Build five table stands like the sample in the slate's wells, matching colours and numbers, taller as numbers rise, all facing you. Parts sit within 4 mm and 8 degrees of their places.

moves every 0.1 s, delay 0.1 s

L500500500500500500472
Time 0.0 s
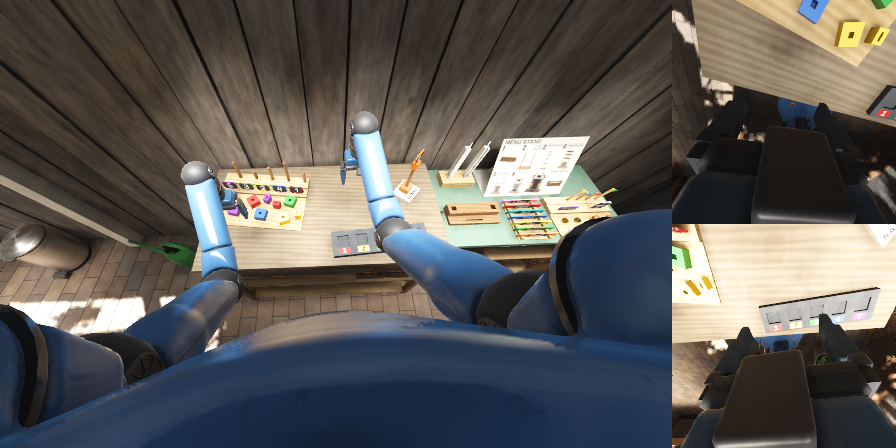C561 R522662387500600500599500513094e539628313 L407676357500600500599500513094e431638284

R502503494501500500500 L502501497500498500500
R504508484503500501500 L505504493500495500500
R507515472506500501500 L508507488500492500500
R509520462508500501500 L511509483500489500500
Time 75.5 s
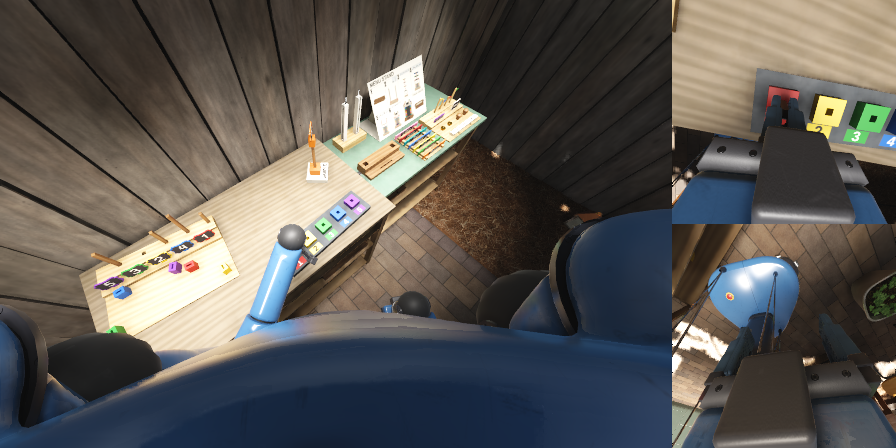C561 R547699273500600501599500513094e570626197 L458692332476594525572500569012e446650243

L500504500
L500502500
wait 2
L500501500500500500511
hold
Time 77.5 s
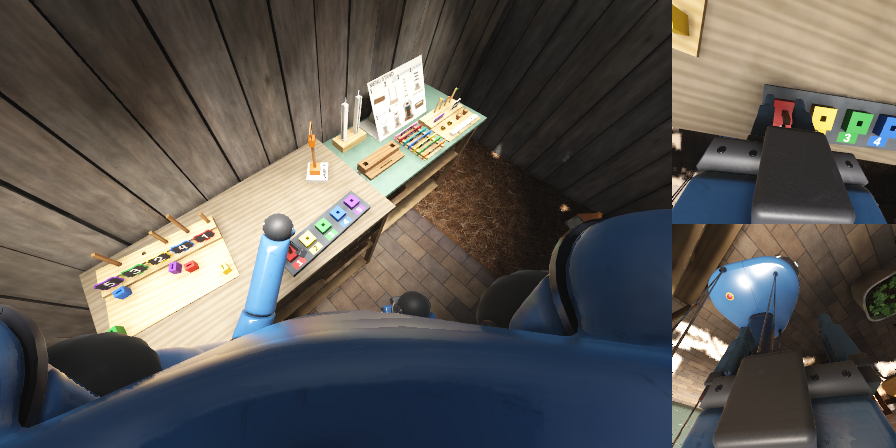C561 R547699273500600501599500513094e570626197 L448681336477594526573500568029e446650246

L453496519500503500500
L452497518500503501500
L452497519500503501500
L452497519500503501500
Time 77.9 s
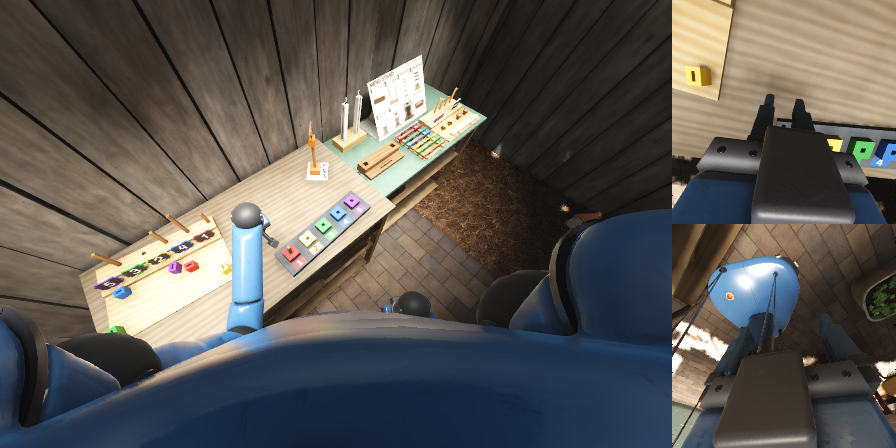C561 R547699273500600501599500513094e570626197 L428680344478594526577500564029e445649252

L452497519500503501500
L452497518500503500500
L452496518500503500500
L452496519501503501500
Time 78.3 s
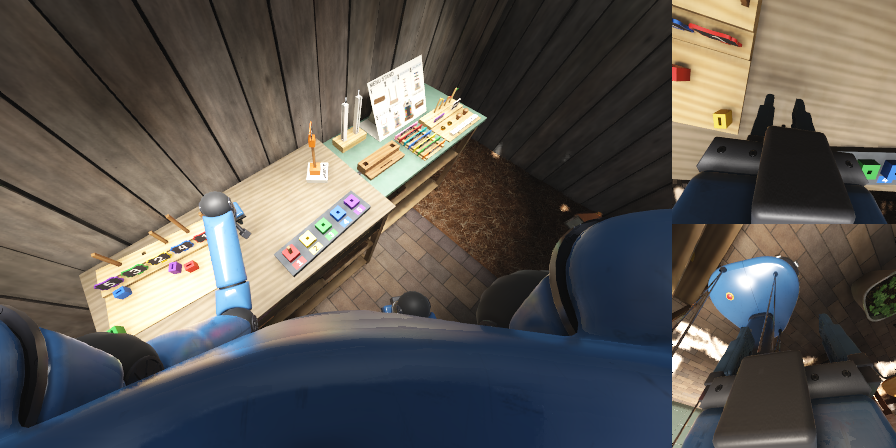C561 R547699273500600501599500513094e570626197 L406679353480594527579500561029e440647262

L453497519501503501500
L453497519500503500500
L453497518500503500500
L455498518500502500500
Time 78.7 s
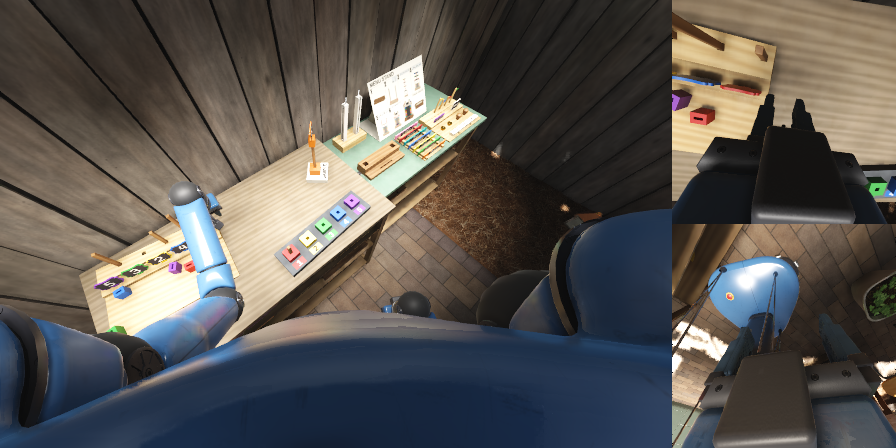C561 R547699273500600501599500513094e570626197 L385678362481594528582500557029e431643273

L461501515500502500500
L469504512500502501500
L481508507
L491508503
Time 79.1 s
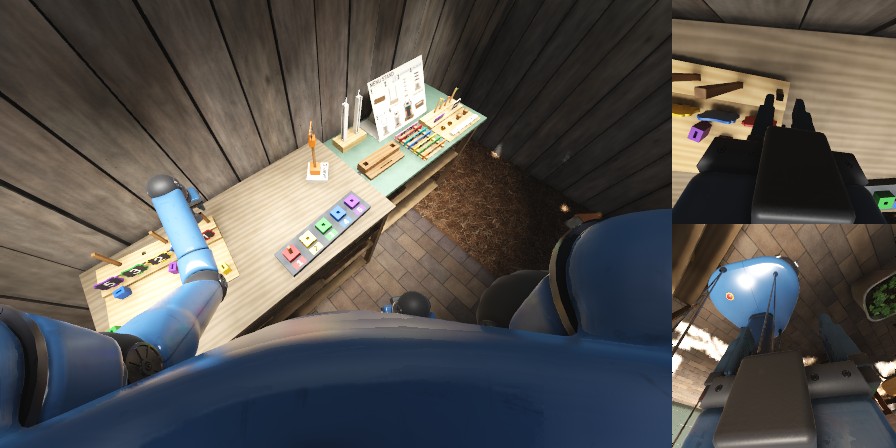C561 R547699273500600501599500513094e570626197 L370679368482594528584500554029e422636283

L497505501
hold
hold
hold
L501500500500501500500
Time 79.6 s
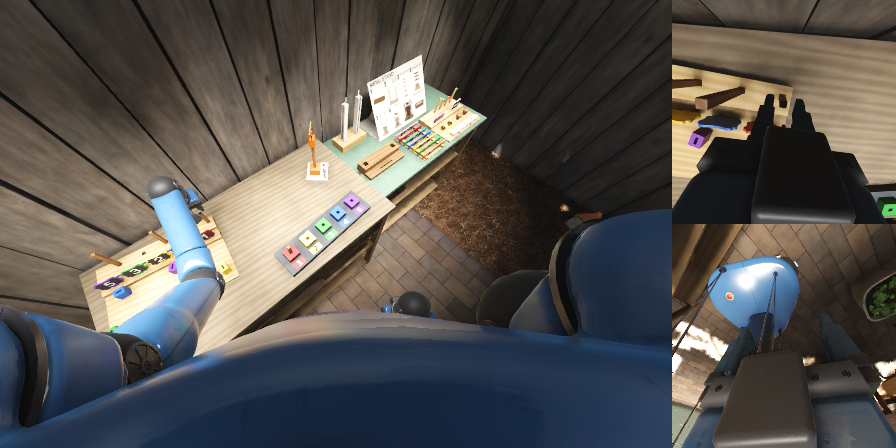C561 R547699273500600501599500513094e570626197 L368681368481594529584500554029e420635284

hold
hold
L500509501
L500519501
